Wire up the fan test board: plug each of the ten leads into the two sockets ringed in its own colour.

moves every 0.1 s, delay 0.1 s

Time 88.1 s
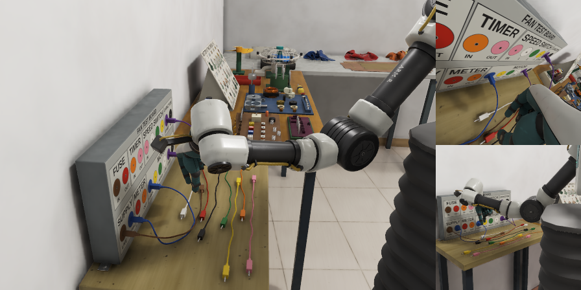C525 R486609431509599511450495587012t515528624i515566626m506543574r490541566l478539560e571580421

R503503523512484491500
R503503523512485490500
R503503523512485490500
R503504522512484490500
R503505522512484491500
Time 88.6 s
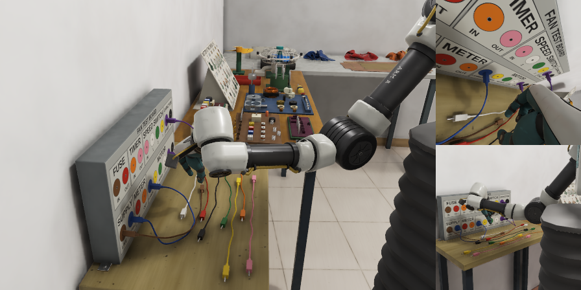C525 R487611443519592533429490570012t515528624i515566626m506543574r490541566l478539560e574582427

R503505521512484491500
R504507521513484491500
R503508521513484491500
R503510519512484491500
R503511517512484490500
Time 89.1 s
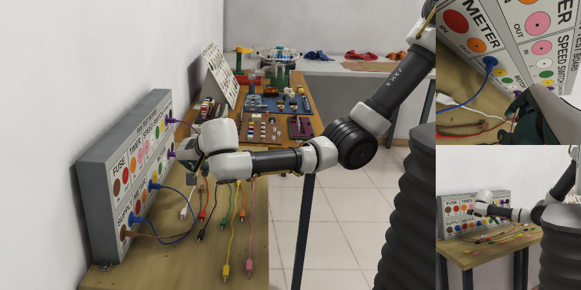C525 R488615454521580556412491546012t515528624i515566626m506543574r490541566l478539560e578585433

R503513514512484491500
R503515511512484491500
R503516507511485492500
R503511504507490494500
hold
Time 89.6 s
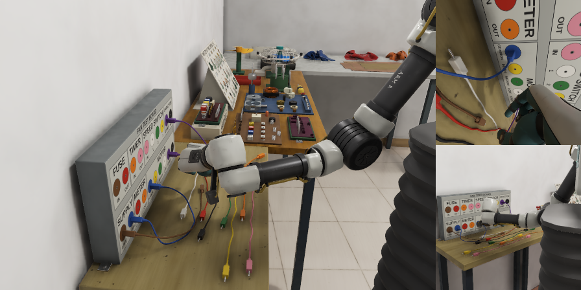C525 R489621461516565574402499522012t515528624i515566626m506543574r490541566l478539560e583588436

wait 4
R501498500
hold
hold
R504503500500494500500
R506507500500489500500
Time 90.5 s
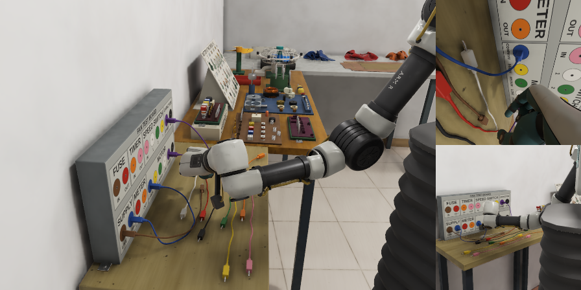C525 R489622461514564575402500518012t515528624i515566626m506543574r490541566l478539560e584588437

R509511500500486500500
R508511500500487501500
R506513500500491500500
R503514501
R501514500500499500500
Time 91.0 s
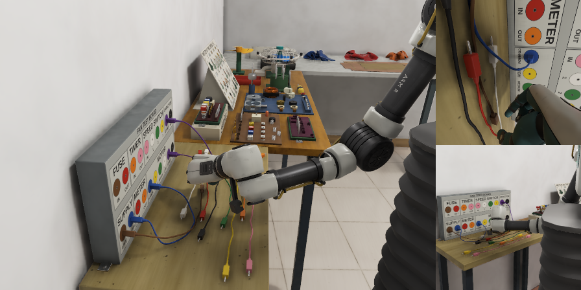C525 R491629461501564576400500501012t515528624i515566626m506543574r490541566l478539560e592591441

R501512500
hold
hold
hold
Rt500504500i500494500
hold
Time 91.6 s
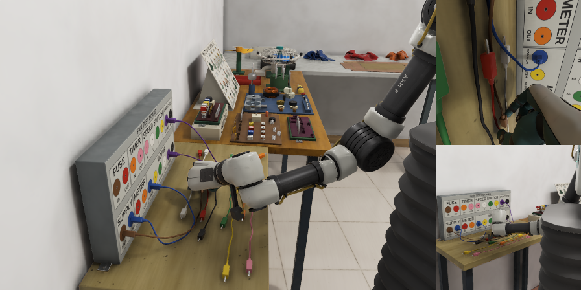C525 R491632462501564577400500501012t515528624i515566626m506543574r490541566l478539560e592591441

Rt500504500i501493499
Rt500504500i501493500
Rt500504500
Rt500504500
Rt501505499i501494498l500500499
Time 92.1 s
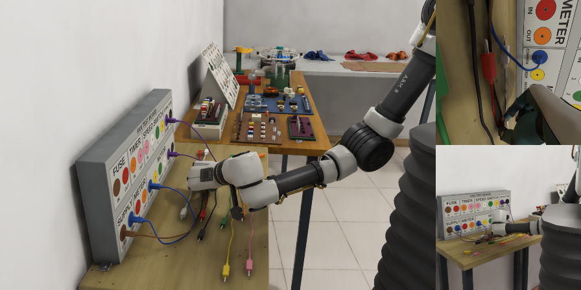C525 R491632462501564577400500501002t515533625i516558626m506543574r490541566l478539560e592591441

Rt501510497i502489496m500500498r500500498l500500498
R500499500t501514496i502485495m500500497r500500497l501500497
Ri502486495m500500497r500500497l501501497
Rm500500497r500500497
Rm500500497r500500497l501501498
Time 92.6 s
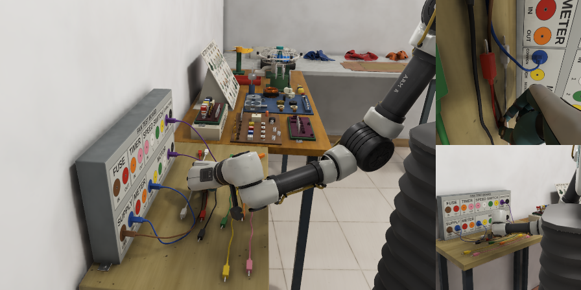C525 R491632462501564577400500501001t514534625i516556626m506543570r490541562l479540556e592591441

R501495499500499500500m500500497r500500497l500500498
R502487499500496501500
R503476498500492501500m500500497r500501497l500500498
R505467494499486501500
R505464488499482501500m500500497r500501498l500501498
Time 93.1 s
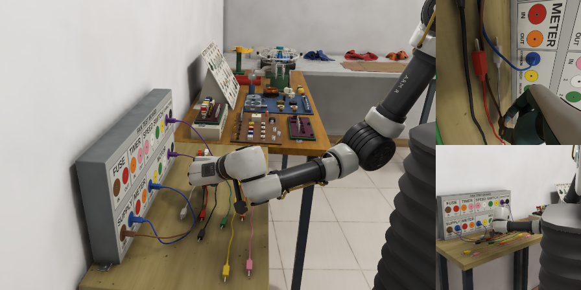C525 R491626461493565576400499492001t514534625i516556626m506543566r490541558l479540553e596592445

R505466480498479501500
R503469474498478502500m500501498r499501498l500501499
R500471468498478502500
R496473464498478502500
R493475461497478502500
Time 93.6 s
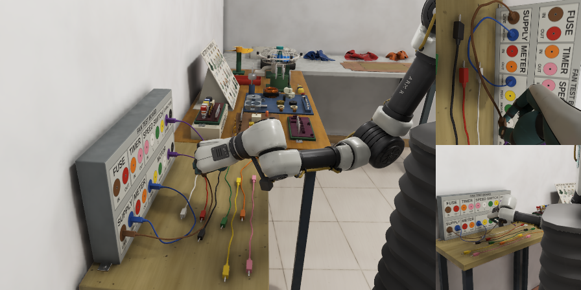C525 R491612448467566567409496459001t514534625i516556626m507545564r490542556l478541552e603593448

R492477459497478502500
R492479458497478502500
R491480457498478502500
R490482457498478502500
R488482456498477502500
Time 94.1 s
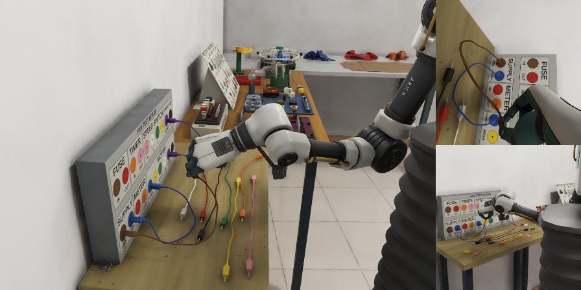C525 R485603428444567548429491430001t514534625i516556626m507545564r490542556l478541552e601594442

R487483457498477502500
R486483458498477503500
R484484458498478503500
R482484459498478503500
R478484460498478502500
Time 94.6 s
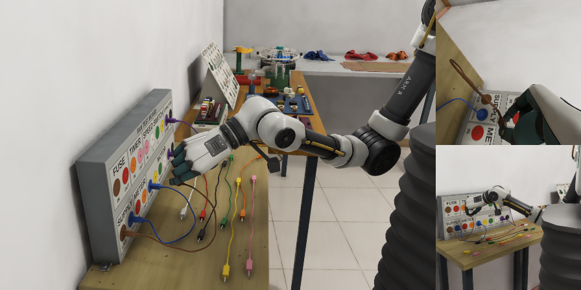C525 R477595408428565523459487410001t514534625i516556626m507545564r490542556l478541552e592592437

R475486467498479502500
R472489476498482502500
R472493486498486502500
R476496495498490501500
R484497500
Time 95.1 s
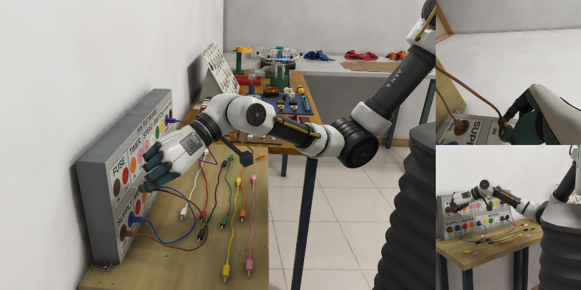C525 R464592397423563501485483403001t514534625i516556626m507545564r490542556l478541552e577585437

R493497502
hold
R501499500
hold
hold
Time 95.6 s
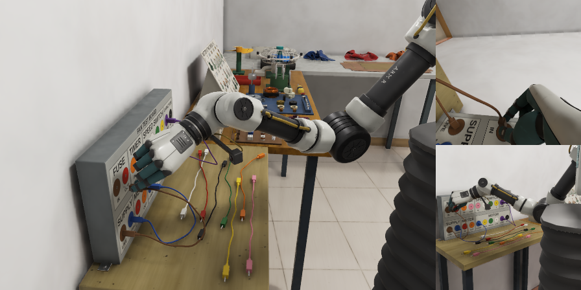C525 R462591397423563499486483402001t514534625i516556626m507545564r490542556l478541552e575583437

hold
hold
R498497499500499499500
R495497498500499497500
R493497499
R494498499
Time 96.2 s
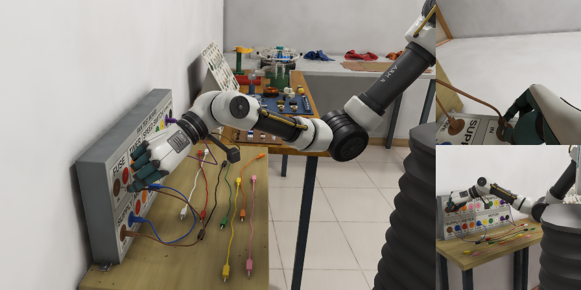C525 R460591397424565499487483402001t514534625i516556626m507545564r490542556l478541552e573581437

R495498500
R495497500
hold
hold
hold
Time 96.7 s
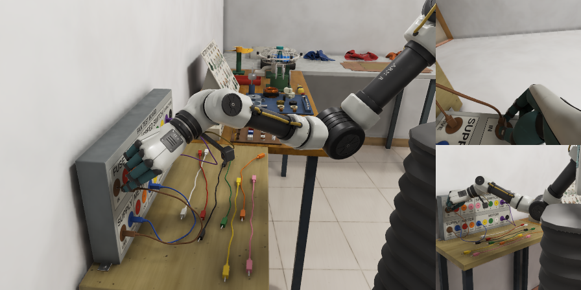C525 R458591397425566499487483402001t514534625i516555626m507545564r490542556l478541552e571580436

Rt503517495i503484494r500501500
R500499501500499500500t504526490i505475489
R498499502500497501500t504531487i506470485
R495499503500494501500t504531486i506470484
R493499503500493501500
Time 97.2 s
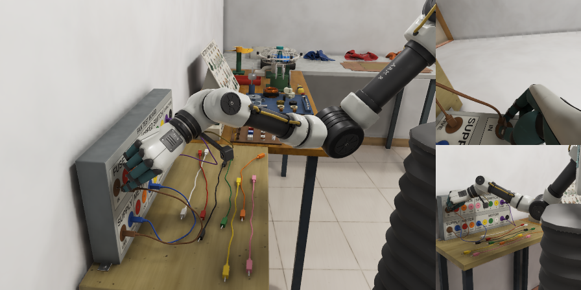C525 R457591397424565496490483402000t515535625i516555626m507544563r490543556l478541552e570579438

R491498504500493501500m500501499
R491499503500494501500
R491498504501495502500
R490499504501495502500
R488499504501496502500t502529487i506469484l500501499
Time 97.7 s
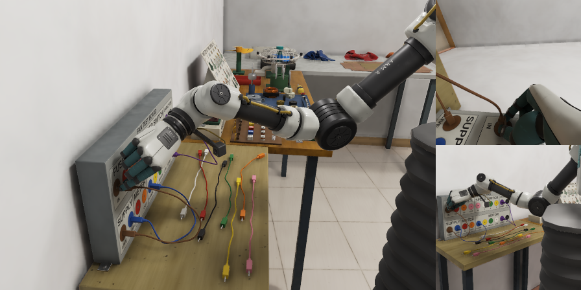C525 R456591398424564488500483401000t517536624i516556626m507545563r490543556l478541552e566576441

R487499504500496502500
R486500505500497502500
hold
hold
hold
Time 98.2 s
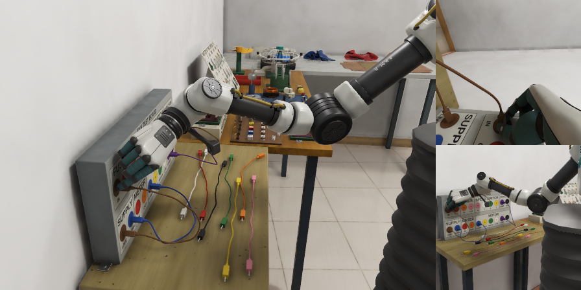C525 R454591399425564484506482402000t521538624i516557626m507545563r490543556l478542551e564574442

hold
hold
R498499500
R504499497
R505499497
R504499498501500500500
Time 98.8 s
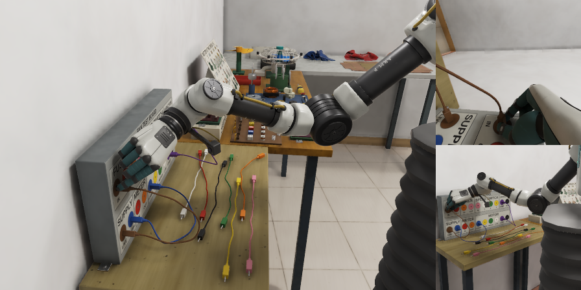C525 R455591398424563485505483402000t519537624i516557626m507545563r490543556l478542551e565575442

hold
hold
hold
R502498499t501528487
Rt500515495i503483494
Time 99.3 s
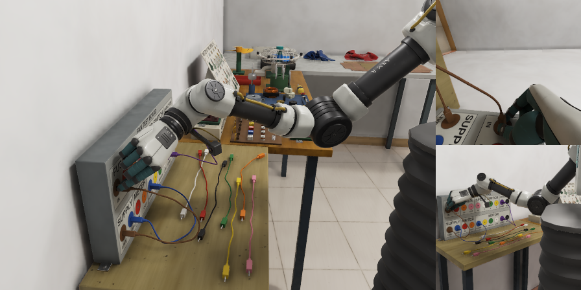C525 R455591398424563485505483402000t518536624i516557626m507545563r490543556l478542551e566575442

R502498499t500501500i500499500
Rt500498500i500502500
Rt500496499i500504499
R505495499t499491499i499511499m500500502r500499502l500499501
R511490500499501499500t498491500i499509499m500498506r500500504l501497503
R519485503496504496500t498496501i500504500m500499504r500499504l501497504
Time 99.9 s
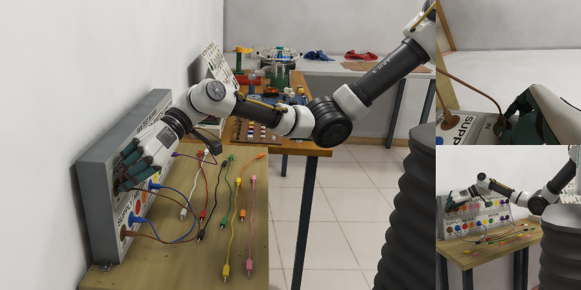C525 R456590398424564485505483402013t517527624i515567626m507545565r490542558l478541552e567576443

R526481507493507493500t498500501i500499500m500499506l501499505
R529483510490509490500m500500505r500497504l500500503
R528487513488511488500m500500505r500498504
R525494514487512487500m500500503r500499504l500500502
R521499516487512487500
